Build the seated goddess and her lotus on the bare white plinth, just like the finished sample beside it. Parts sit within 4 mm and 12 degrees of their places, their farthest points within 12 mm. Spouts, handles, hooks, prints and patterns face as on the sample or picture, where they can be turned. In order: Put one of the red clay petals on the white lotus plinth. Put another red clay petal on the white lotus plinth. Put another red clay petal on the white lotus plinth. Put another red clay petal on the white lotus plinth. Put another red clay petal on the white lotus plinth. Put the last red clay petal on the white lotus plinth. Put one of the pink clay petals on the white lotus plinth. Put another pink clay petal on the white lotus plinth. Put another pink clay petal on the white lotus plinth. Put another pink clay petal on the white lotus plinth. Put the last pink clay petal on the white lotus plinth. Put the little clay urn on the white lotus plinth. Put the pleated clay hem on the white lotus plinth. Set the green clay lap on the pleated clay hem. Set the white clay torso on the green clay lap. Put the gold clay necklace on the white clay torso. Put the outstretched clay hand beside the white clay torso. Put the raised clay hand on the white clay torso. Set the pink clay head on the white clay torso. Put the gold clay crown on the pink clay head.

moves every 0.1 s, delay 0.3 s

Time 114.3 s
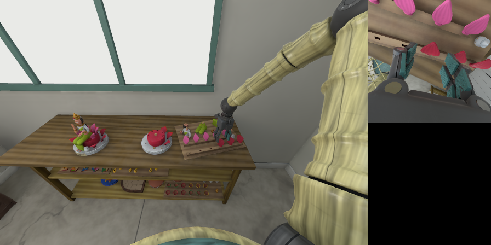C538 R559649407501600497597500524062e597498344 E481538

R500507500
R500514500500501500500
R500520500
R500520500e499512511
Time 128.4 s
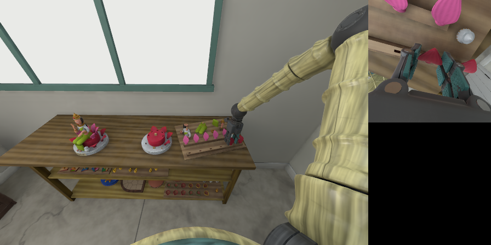C538 R577660412501600497597500524045e607507347 E481538

R499490500
R500490500
R500494500
hold
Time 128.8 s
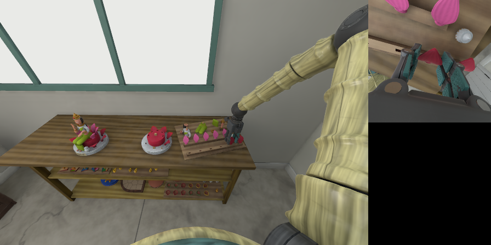C538 R577658412501600497597500524045e607505345 E481538

hold
R493490500500499500500e502497496
R484481501500498500500
R468481503500495500500
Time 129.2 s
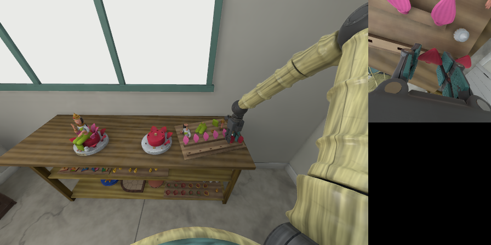C538 R577655412501600497597500524045e607505344 E481538

R453485505500491500500
R443489506500489500500
R438490507500489501500e470498513
R437489507500489501500e470500514
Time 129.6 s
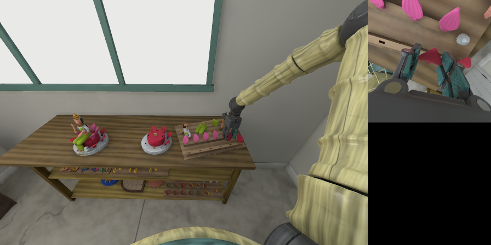C538 R570650413500600497596500527045e604502344 E481538

R438489506501489501500e469500513
R437490507501489501500e467500513
R437490507501488501500e466502513
R438490507500488501500e466504512
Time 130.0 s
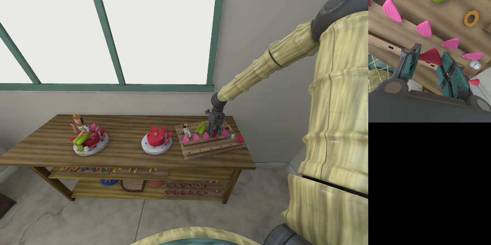C538 R544645415501600497590500543045e590500349 E481538

R438490508500489501500e466505511
R437491507500489501500e465507512
R436492507501488501500e464508512
R437494507501488501500e463510511
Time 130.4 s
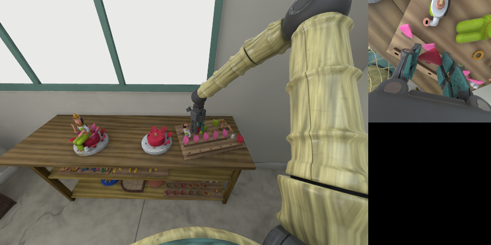C538 R517641418501600498581500558045e574500355 E481538

R438495507501489501500e462512511
R438495508501489501500e462514510
R437496508501489501500e460515510
R436496507500488501500e459517509
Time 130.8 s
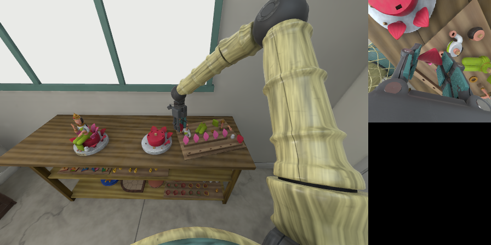C538 R489638421501600499570500572045e558504360 E481538

R437497507500488501500e459519508
R438502507501489501500e458524508
R440508507501489501500e457527507
R450518506501491501500e462529507
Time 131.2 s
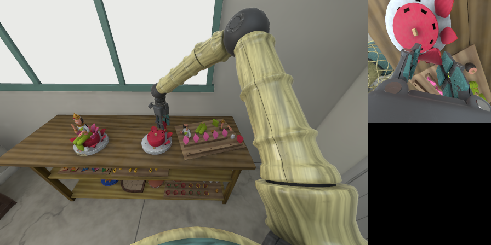C538 R461636424501600499556501583045e540511364 E481538

R462525504501493501500e469529507
R478528502e480525507
R491526502501499500500
R499521501
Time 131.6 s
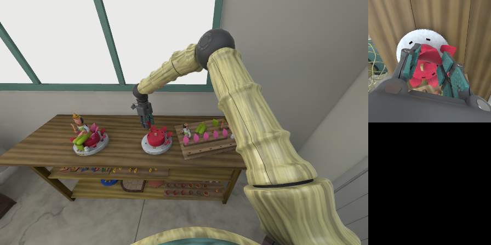C538 R436640427501600499542501591045e522522367 E481538

R501515500
R500511499
R500508500
hold
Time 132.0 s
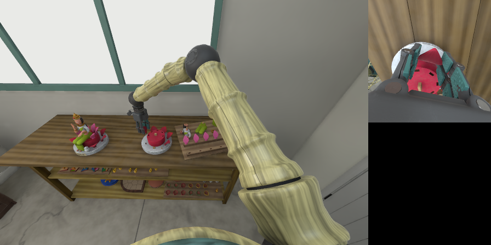C538 R429651427501600500539500592045e515531370 E481538

hold
hold
R500500499500499500500
hold
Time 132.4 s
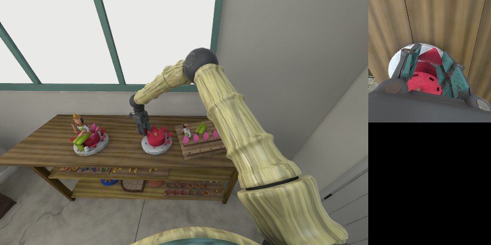C538 R429655427500600500539500592045e514533370 E481538

R501502499500500501500
R503503499
R503503498499500501500
R502504499499500501500
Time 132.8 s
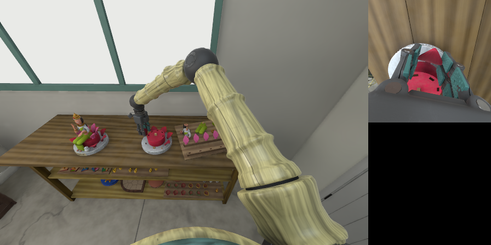C538 R429655427500600500538500592045e514533370 E481538

R501505499
R501505500
R500505500
R500507500
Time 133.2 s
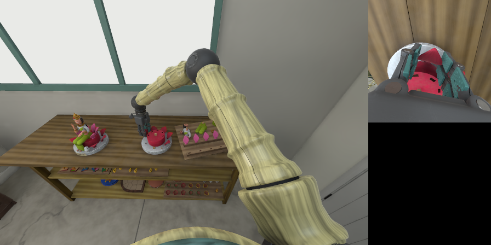C538 R430657427499600499538502592045e516534371 E481538

R500508500
R500509500
R500510500
R500511500
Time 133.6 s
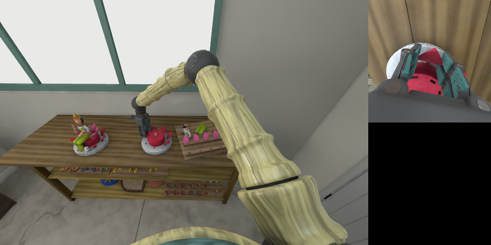C538 R430658427499600499538502592045e515535371 E481538

R500511500
R500511500
R500510500
R500511500
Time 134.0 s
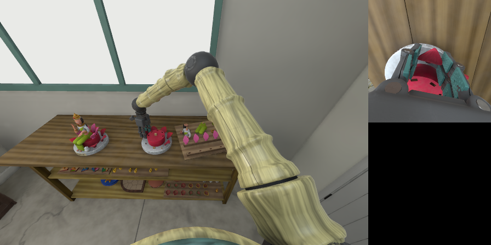C538 R430660427499600499538502592045e514536372 E481538

R500501501
hold
hold
R500501500
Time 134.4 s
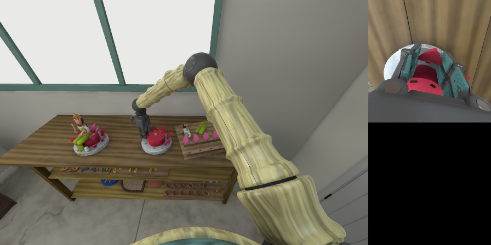C538 R430661427499600499538501592045e514537372 E481538

hold
hold
R500500500
hold
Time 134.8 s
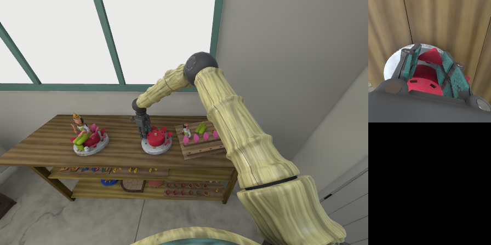C538 R430661427499600499538502592045e514536372 E481538

hold
hold
R500500500500500500511
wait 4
R500493500
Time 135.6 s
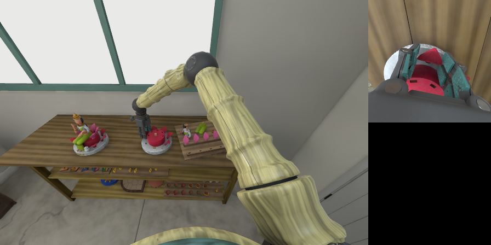C538 R430661427499600499538502592056e515536372 E481538

R500482500500500500506
R508470499500501500500
R521462497500503500500
R539467497500506500500
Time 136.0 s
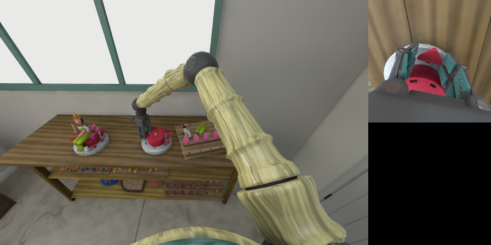C538 R431660427499600499538502592056e515536371 E481538

R554480496500509500500e543470495
R562492495499510500500e547476496
R565498496499510499500e545479495
R564500495499511499500e542482494
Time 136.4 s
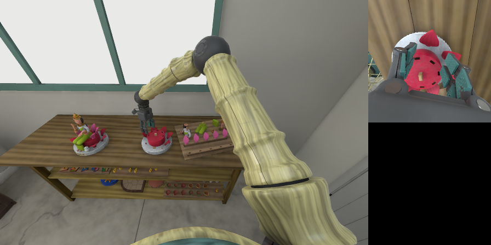C538 R440646426499600499543501590062e524523368 E481538

R564501494500511499500e542483492
R565502494500510499500
R565502495499510499500
R564501496499511499500
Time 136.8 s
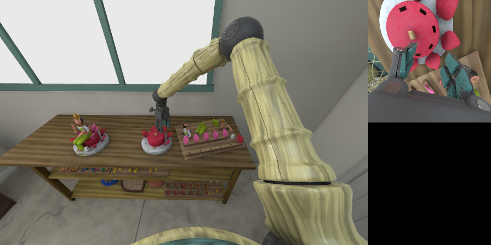C538 R471644424498600499558501581062e548511365 E481538

R564501495499511499500e540490489
R564501495499510499500e541492488
R565502495500510499500e540493487
R564502495500510499500e538494486
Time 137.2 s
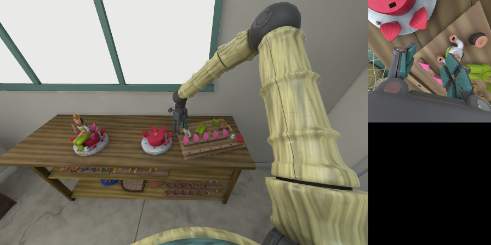C538 R496645422499600499569501572062e561507361 E481538

R564501495499511499500e538495485
R564501495499511498500e537496485
R565501495500510498500e537497484
R564501496500510499500
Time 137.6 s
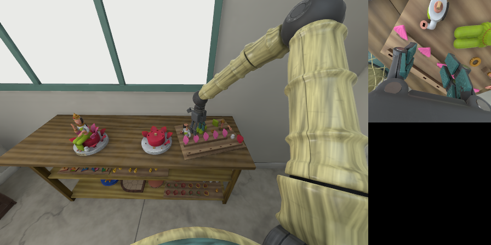C538 R528646420499600499581502559062e584503354 E481538

R564501496499511499500
R563501495499511499500
R561501496500510499500e532503482
R556501496500509499500e530504483
